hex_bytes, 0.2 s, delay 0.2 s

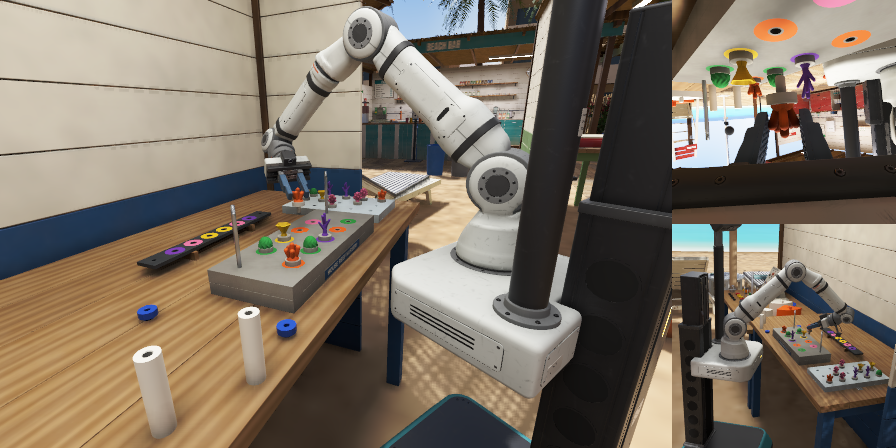R -95 172 778, 32 45 -83, 93 0 36, 29. Base. Camera 314, -1 31 95, 100 2 0

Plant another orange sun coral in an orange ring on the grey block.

86A7FF836800800800C52800800800
